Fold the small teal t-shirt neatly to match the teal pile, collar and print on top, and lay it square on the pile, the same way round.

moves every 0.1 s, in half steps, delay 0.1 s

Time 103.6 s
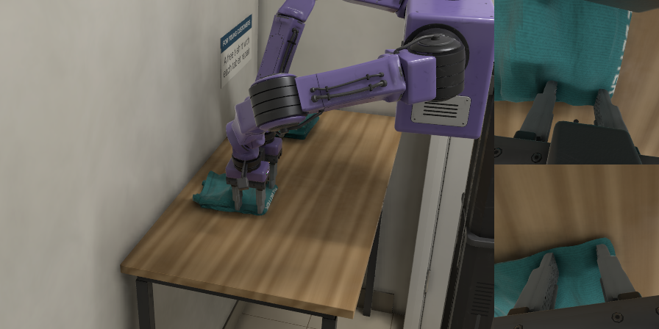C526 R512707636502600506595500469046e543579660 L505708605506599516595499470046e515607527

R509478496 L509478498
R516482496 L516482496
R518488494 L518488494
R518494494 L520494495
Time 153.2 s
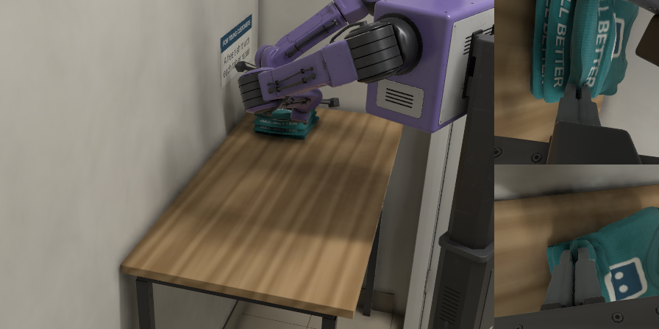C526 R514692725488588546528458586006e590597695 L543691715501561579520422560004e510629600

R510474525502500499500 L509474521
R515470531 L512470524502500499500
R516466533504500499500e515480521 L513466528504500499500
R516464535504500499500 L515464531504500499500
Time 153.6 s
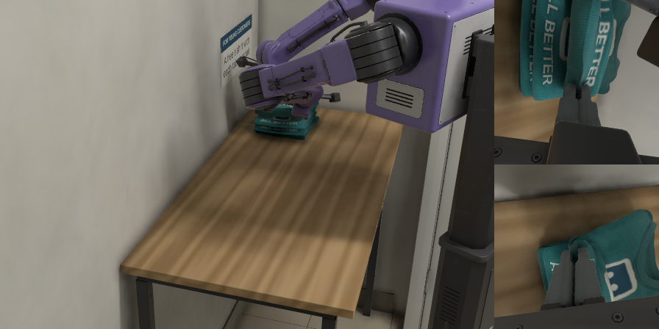C526 R515688728488587547528457586006e591595696 L544688718502560580519422559004e510628601

R517462538504502499500 L514462533504500499500
R518460542505502497500 L516458533507500498500
R520456544505502497500 L518456536507500498500
R521454547507500496500 L517452539509500496500
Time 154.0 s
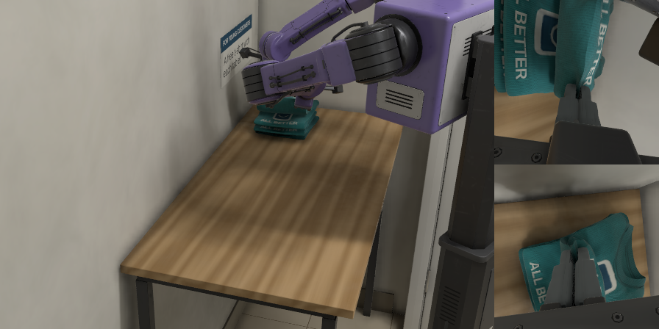C526 R518682735490586550528455585006e595591700 L546681724502558582519420556004e512626605

R522450549508500494500 L518448542509502496500
R523450554508502494500 L521446545509502496500
R523448555508502494500 L521446547509502496500
R523450554508502494500 L521446547510502494500
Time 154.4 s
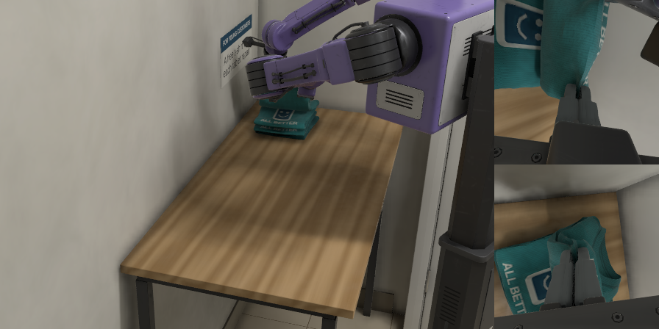C526 R521675742492585553527451583006e597587701 L549675730504554584518417553004e514624608

R525450556508502494500 L520448549510502494500
R525450556508502494500e521484516 L520448549510502494500
R524450558508502494500 L522448549509502496500
R526450558508502494500 L522448551509502496500
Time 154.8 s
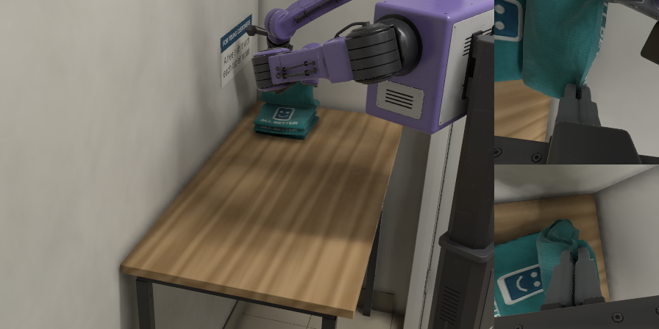C526 R525666751495582556526447580006e601583704 L552666738506549587516414548004e518621614

R524454558507502496500 L522450549509502496500
R525456556507502496500 L520452549509502496500
R522460551507502496500 L520458544509502496500
R519464546 L517462539509502496500
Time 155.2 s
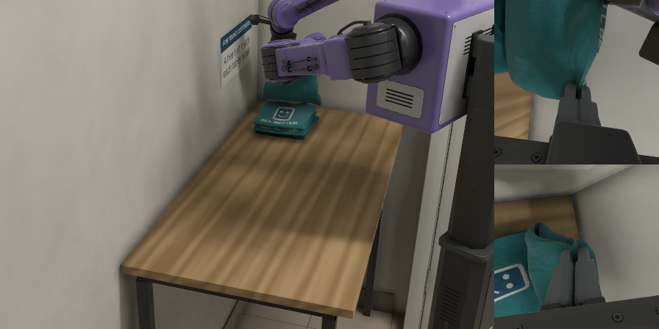C526 R529660760498580559526443578006e603581706 L556659746508545589515411544004e523617619

R518470542505502495500 L516468535
R517474539 L514470533507500498500
R516476535505502497500 L513474530
R514478533505500497500 L513476528507500498500
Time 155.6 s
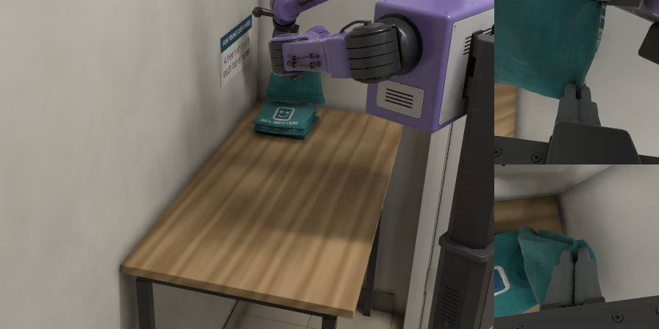C526 R531656765500579561525441577006e604580706 L558654750509543590514410541004e527616622

R513480528 L512478526
R510484525504500499500 L509482523
hold
R504494509 L502492509
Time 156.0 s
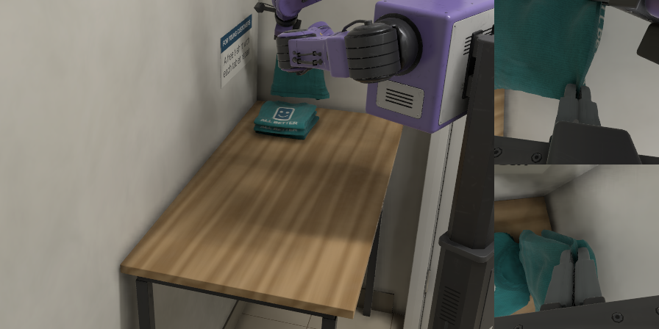C526 R533653770501578563525439575006e605580707 L559651754510541591513409539004e531614625

hold
hold
hold
hold
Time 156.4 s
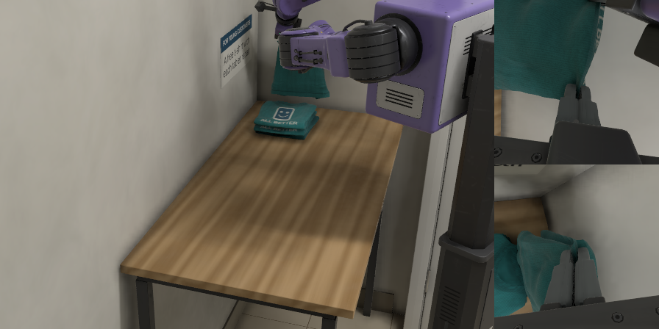C526 R533653771501578563525439575006e606580707 L560651755510540591513409539004e532613625

R501504502 L500504500
R501508502 L502510501
R501514504 L502514501
R501516502 L502516501
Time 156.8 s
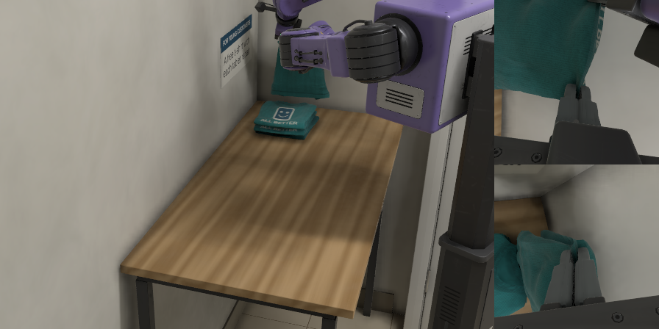C526 R533653771501578563525439575006e606580707 L560652755510540591513409539004e533613625

R499518502 L500516500
R500518500 L500518500
R499520498 L499520498
R499520496e499516504 L499522496
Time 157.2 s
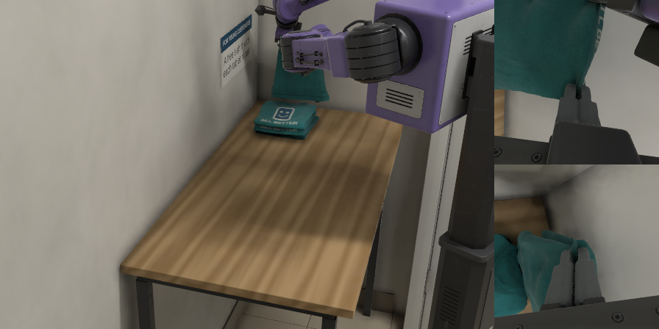C526 R534656771501578563525439575006e605581707 L560654755510540591513409539004e534615626

R498522491498500499500 L496522491
R495522486 L495522486
R493522480 L494522482498500499500
R490522475 L491522477498498501500
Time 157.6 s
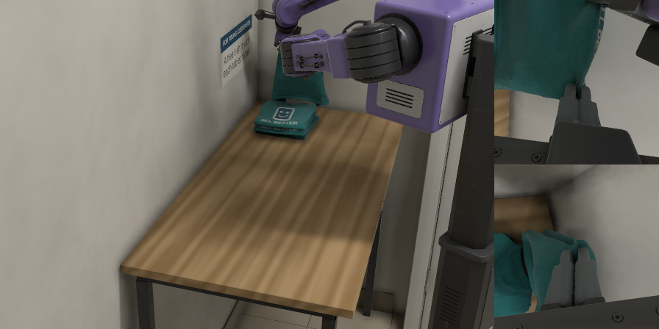C526 R533659770501578562525439576006e605583707 L559658754510540591513409539004e534617625

R487520470501498502500 L489520472
R486518467 L489520470498500501500
R488518468 L488522468496500501500
R487518470499498502500 L489520470496500501500e472504482
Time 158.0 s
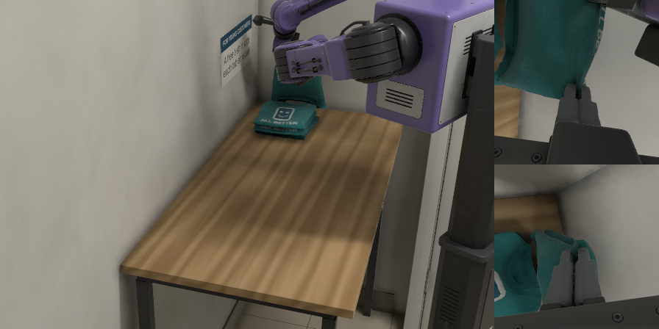C526 R531662766500578563525439576006e603584706 L558661750509542590514410541004e530620622

R489520470 L489520470496500501500
R489520470498500501500 L489520470495500503500
R489520470498500501500 L489520470495500503500
R489520470498500501500 L489522470495498503500
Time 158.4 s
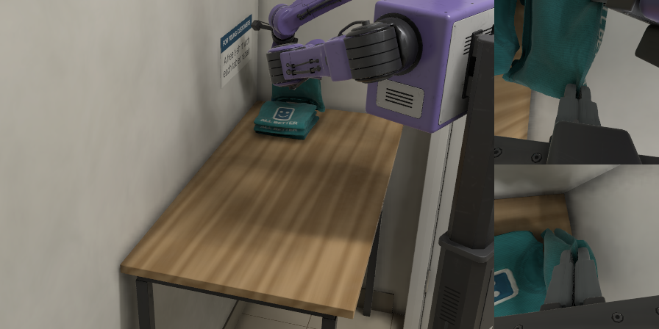C526 R530665761499578562525440576006e602584705 L556664746508544589515411543004e526621619

R489522470498498501500 L489522470496498501500
R489524470498498501500 L489524470496498501500
R487524470497498503500 L489524472493498502500
R486524467497500503500 L487526472
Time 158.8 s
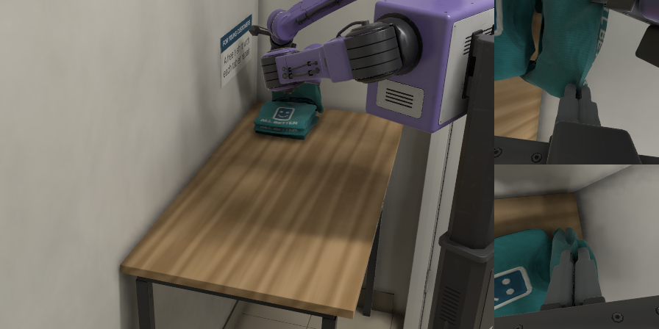C526 R528669757498579561525441577006e600585704 L554668741507547588515412545004e523623616

R486524467495500503500 L487526470493500502500
R488526468 L487528470493500502500
R487526470 L487530470493498502500
R488526468497498503500 L490530468495498503500
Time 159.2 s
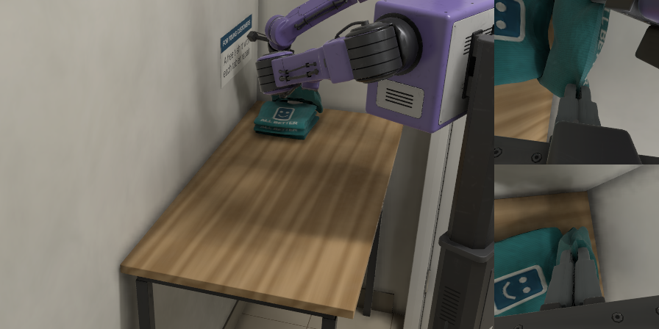C526 R526673752497580559526443578006e599586703 L552672737506550587516414548004e520624614

R488528468497498503500e493516496 L488532468495498503500
R488528468497498503500 L490532468495498503500
R488528468497498503500 L487530470493498502500
R487526470497498503500 L489530470493498502500
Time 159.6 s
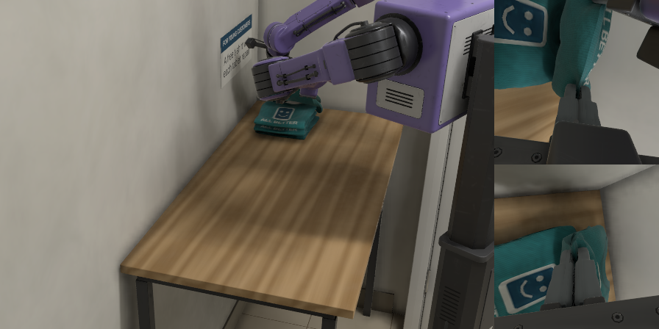C526 R524677747495581558526445579006e597589702 L550677732504552585517416551004e517626610

R489526470497498503500 L489528470495498503500
R491526473 L491526471495498503500
R490524475498500501500 L490524475495498503500
R491522477497500503500 L490522477495498503500
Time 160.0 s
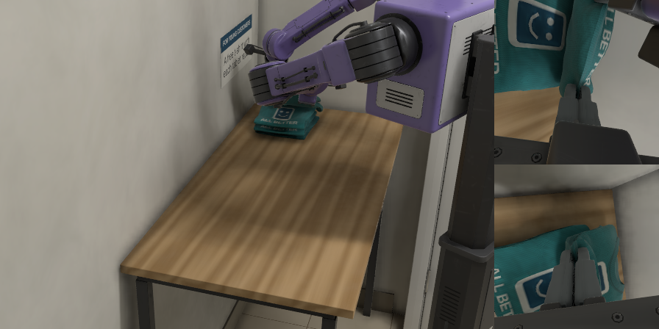C526 R522681743494582557526446580006e596591701 L549681728503554584518417553004e516628608

R491520477 L491522477495498503500
R491522477 L491520477495498503500
R491520477498498501500 L493520478495498503500
R491520477 L491520477495498503500
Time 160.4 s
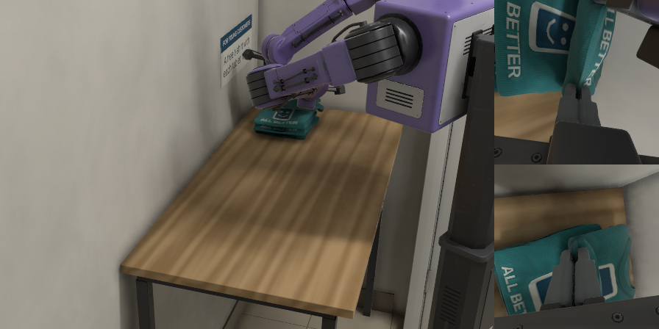C526 R521684739493583556527448581006e594592699 L547684724501557582518419555004e515629605

R491518477498498501500 L491520477
R491518477498500501500 L491518477495498503500
R491518479498500501500 L491516477
R491518479498500501500 L491516477495498503500
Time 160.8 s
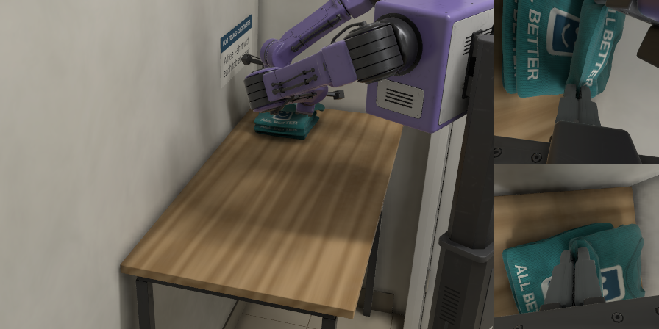C526 R519688735492583555527449582006e593594698 L546687721500559581519420558004e513630603

R493516480 L491516477495498503500
R493516480 L493516478495498503500
R491514477499498502500 L493516480495498503500
R491514479 L493516480
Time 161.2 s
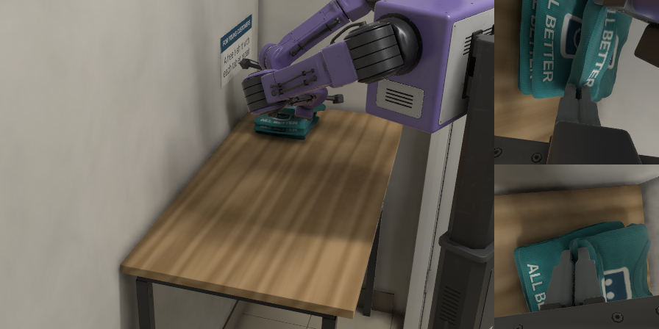C526 R518690733492584554527450582006e592596696 L545689718498560580520422559004e512631601

R494510484 L494512484
R496506491498500501500 L496506491498500501500
L499502496
R501502498
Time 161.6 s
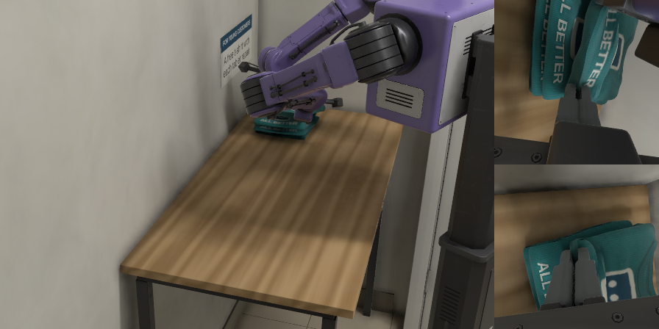C526 R517691730491584554527450582006e591597695 L544691715497561579520423560004e511632600

hold
hold
hold
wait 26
R500500500500500500507 L500500500500500500510
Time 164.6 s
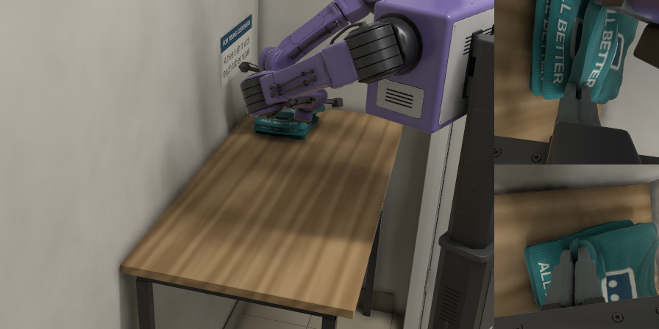C526 R517691730490584553527451583006e591597695 L544691715497561579520423560004e511631600

R499500498500500500516 L500500500500500500518
L499498498
R497500495
R498500493 L499498496
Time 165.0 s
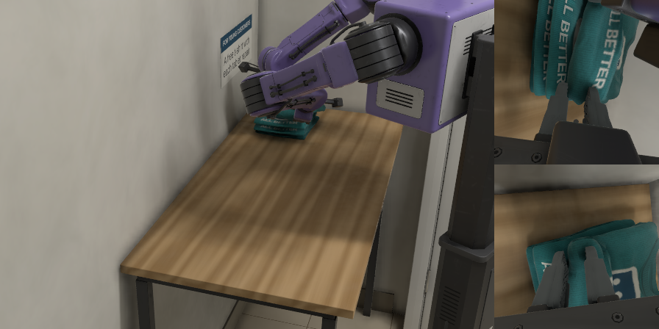C526 R517691730490584553527451583022e591597695 L544691715497561579520423560022e511631600

R496500491 L498498493
R496500484e499502498 L495500486
R493500480e499502496 L493500480
R491500471e492504492 L491500473
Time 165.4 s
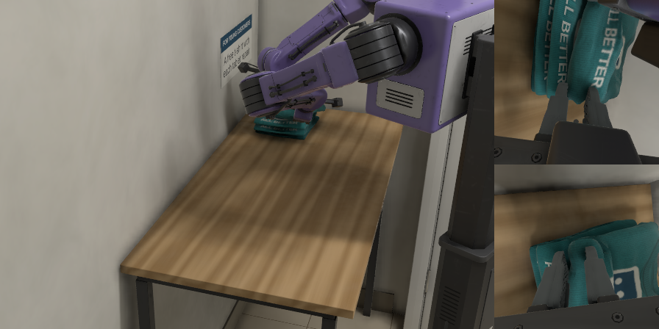C526 R517691729490584553527451583022e590597695 L544691714497561579520423560022e511631599

R488498466e490504489 L490498468
R489498464e489500485 L488500466e487514464
R489496464500500500504e488500484 L489498464500500500504e488516460
R489494464 L487496464e486516457
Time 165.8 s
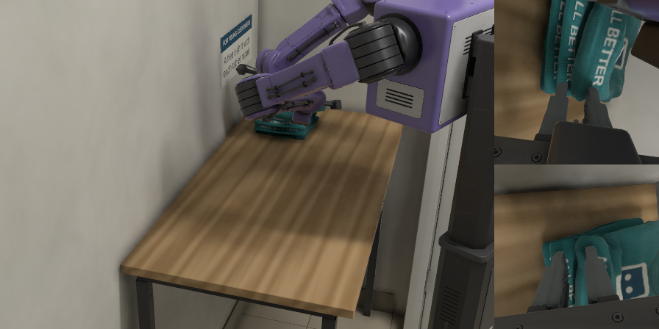C526 R515691724491584553527451583023e589597693 L542691709497561579520423561024e508633593

R487490464500500500508 L487490462500500500508e481506460
R489484464 L488482458e477494461
R489474464501500498514 L490474452498500499514e471484461
R493460465501502496500 L492458444494502500500e464470457
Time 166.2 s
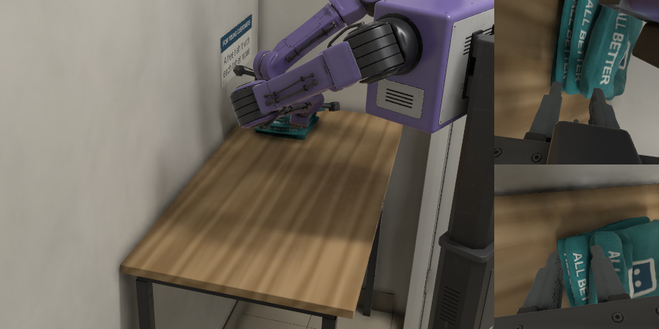C526 R513690719491584553527451583034e588596691 L540690704497561579520423561034e506633588

R496444468501502496516 L494444436492504500516
R501428473501502496500 L496428427490504499500
R503418480501502496516 L499418417490504499516
R508412484502502494500 L502412412488504499500
